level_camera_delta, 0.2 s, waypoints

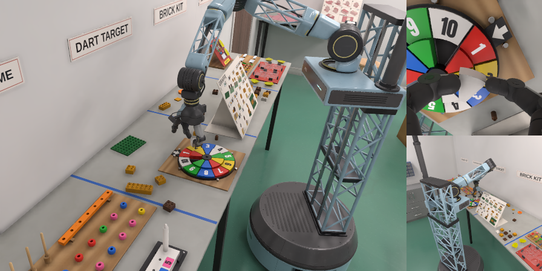R 0 746 1153, 6 100 5, -53 -2 85, 31, tips 0 -30 158, 30 105 171, 0 24 160, -30 106 171. Base. Camera 826, 3 53 85, 100 -6 0

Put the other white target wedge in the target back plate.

R500512455499497501485t500502499i500500500m500497498r500500500
